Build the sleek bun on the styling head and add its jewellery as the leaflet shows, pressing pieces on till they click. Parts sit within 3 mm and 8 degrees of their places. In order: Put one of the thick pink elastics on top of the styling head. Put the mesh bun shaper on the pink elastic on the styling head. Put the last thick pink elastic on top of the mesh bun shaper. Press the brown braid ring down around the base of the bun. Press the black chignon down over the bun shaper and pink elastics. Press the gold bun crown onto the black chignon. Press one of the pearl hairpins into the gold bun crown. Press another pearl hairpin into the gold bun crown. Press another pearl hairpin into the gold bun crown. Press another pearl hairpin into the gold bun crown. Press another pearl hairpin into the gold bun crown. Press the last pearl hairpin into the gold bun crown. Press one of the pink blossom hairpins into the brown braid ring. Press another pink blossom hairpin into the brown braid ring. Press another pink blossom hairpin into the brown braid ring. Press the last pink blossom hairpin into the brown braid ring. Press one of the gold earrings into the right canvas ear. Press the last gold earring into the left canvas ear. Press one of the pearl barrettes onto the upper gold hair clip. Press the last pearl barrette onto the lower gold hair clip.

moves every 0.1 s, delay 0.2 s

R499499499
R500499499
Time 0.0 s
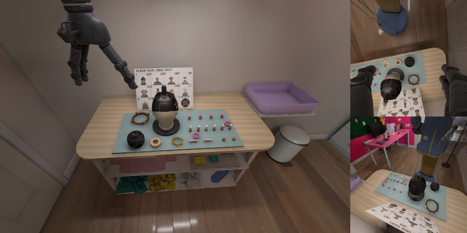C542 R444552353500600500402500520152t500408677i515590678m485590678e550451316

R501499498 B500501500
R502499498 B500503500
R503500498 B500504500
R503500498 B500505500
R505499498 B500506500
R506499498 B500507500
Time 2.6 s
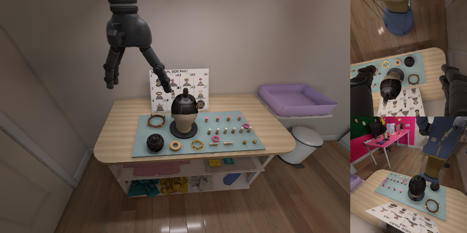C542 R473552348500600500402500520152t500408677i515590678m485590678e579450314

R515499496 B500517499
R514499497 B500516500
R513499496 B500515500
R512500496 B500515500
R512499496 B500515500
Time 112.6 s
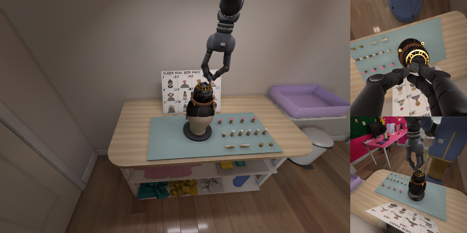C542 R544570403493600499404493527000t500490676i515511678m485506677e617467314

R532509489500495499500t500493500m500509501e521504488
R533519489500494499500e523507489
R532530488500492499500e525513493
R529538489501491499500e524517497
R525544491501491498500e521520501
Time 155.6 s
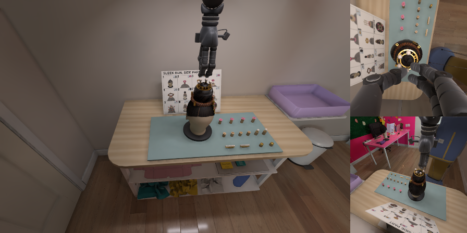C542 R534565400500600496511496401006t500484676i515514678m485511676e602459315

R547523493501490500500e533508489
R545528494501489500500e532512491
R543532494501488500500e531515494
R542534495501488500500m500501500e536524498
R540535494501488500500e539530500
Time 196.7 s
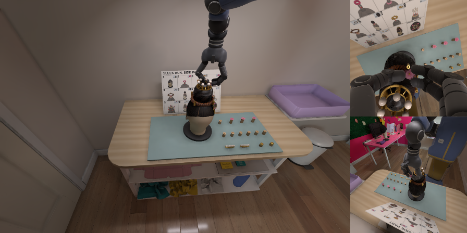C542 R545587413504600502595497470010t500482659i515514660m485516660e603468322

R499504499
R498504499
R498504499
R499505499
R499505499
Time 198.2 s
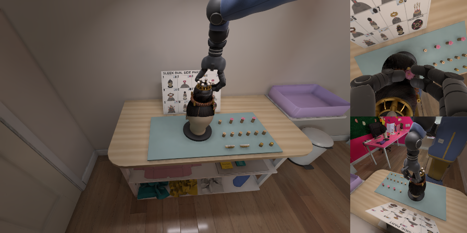C542 R546595413502600502596499470010t500482659i515514659m485515659e606473325

hold
R499501499t500503498i500499500m500498499
R499499499t500501500i500499500m500499500
Rt500499500i500502500m500502500
Rt500497500i500503500m500503500
Rt500495500i500505500m500505500
R499498499t500492500i500510501m500509501
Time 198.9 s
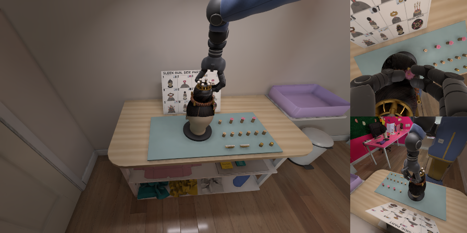C542 R546596413502600502596499470010t500481659i515513659m485515659e606473325

R499496499t500494500
R499495499t500497500
hold
Ri500501500
hold
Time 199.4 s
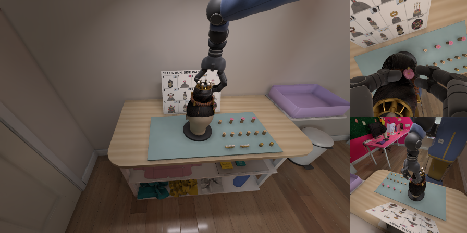C542 R546595413502600502596499470028t500473659i515524660m485524660e606473325

hold
R499488499e496494497
R499478499
R502472499500502500500
R507475499500505500500
R516480501499507500500
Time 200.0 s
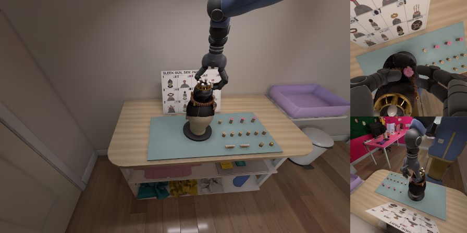C542 R546591413502600503595499470029t500473659i515525660m485525660e605470323

R523487503499509500500
R531498504499511500500
R536509504499514500500
R540522505498519499500
R541533506498523499500
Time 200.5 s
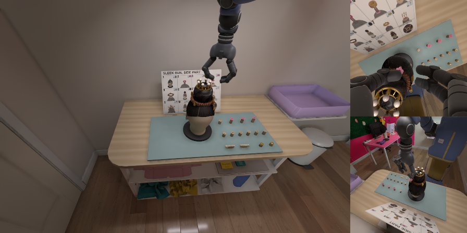C542 R556583414502600501591499458029t500473659i515525660m485525660e610468319

R538543506498526499500e520533514
R534549505498527499500e519536515
R530552504498527498500
R527555502498528498500
R523555501498527498500
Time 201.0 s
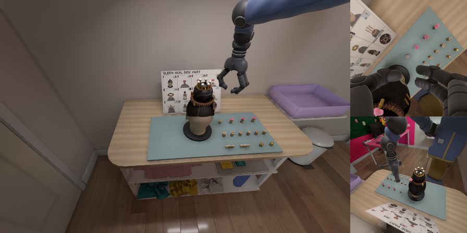C542 R578604418502600496562495421029t500473659i515525660m485525660e622486325

R520553500499524498500
R517549499499521498500
R514544497499517498500e507532511
R509538497500513498500
R504532498500510498500
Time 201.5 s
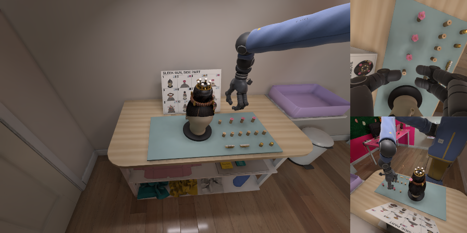C542 R589633418502600491521491403029t500473659i515525660m485525660e629506332

R502525498500507499500
R500519499500505499500e504522505
R500510499e503517504
R499503499
hold
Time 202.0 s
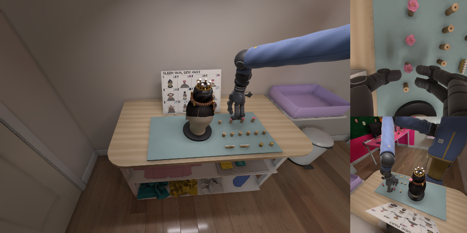C542 R592647417502599490507490401029t500473659i515525660m485525660e631514334

hold
hold
hold
R500502500
R501505501
R500507501
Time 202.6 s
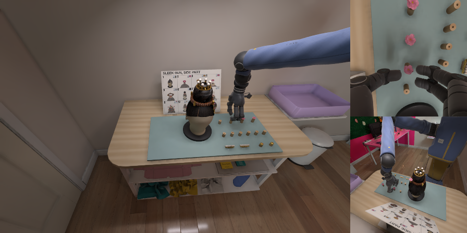C542 R592648417503599490507490401029t500473659i515525660m485525660e631516334

R500507500
R499507500
R499506500
R499503499
R499500499
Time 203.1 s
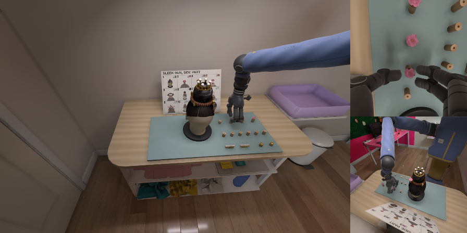C542 R592652418503599490507490401029t500473659i515525660m485525660e631519335

hold
hold
R499499499t500505500i500496500m500496500
Rt500506500i500495500m500495500
Ri500495500m500495500
Rt500503500i500495500m500495500
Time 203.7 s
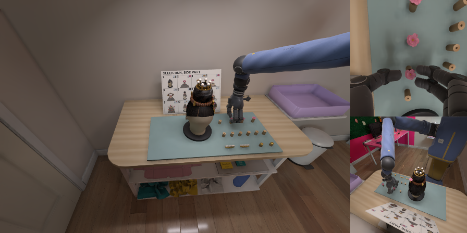C542 R592653418503599490507490401027t500474659i515524660m485524660e631519335

Rt500503500i500495500m500495500
Ri500495500m500495500
Rt500504500i500501500m500500499
Rt500500499i500499499m500499499
Rt500502497i500498498m500497498
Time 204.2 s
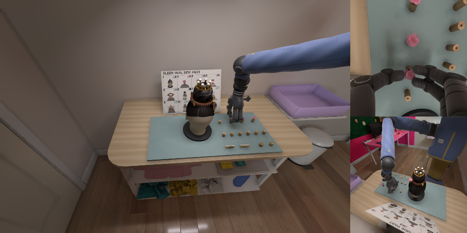C542 R592653418503599490507490401014t500480659i515517660m485517661e631519335

Rt500501498i500496499
Rt500502499
hold
Ri500497499
hold
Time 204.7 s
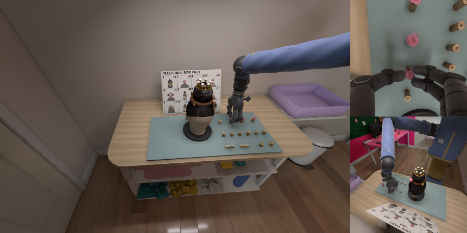C542 R592653418503599490507490401013t500481658i515517660m485517660e631519335

hold
R499489500
R499477500
R498465499501501500500t500502499i500497499m500497500
R496458497500502500500t500503498m500497499
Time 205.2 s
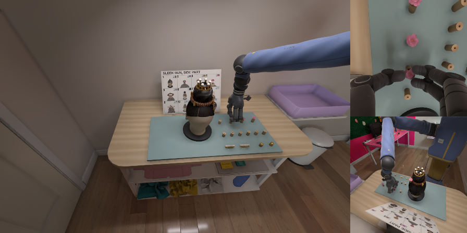C542 R592651418503599490507490401011t500482658i515515660m485516659e631519335

R492452494500504500500t500504498m500496499
R486449492500505500500i500497499e496474492
R483449490499505500500t500505498m500495498e494473492
R481449489499505500500i500496499e494475492
R481450488499506500500e493475492
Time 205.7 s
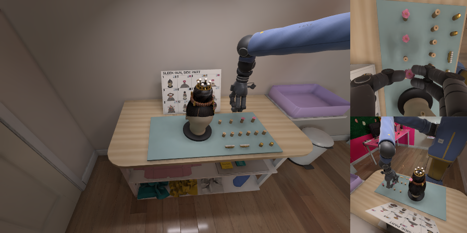C542 R588628416502600491501491400011t500482658i515515660m485515660e633507330

R480450487499506500500e487465490
R479451487499506500500e485464489
R478451487499506500500e486469490
R477452486499507500500e483466488
R475453485499507500500e482467487
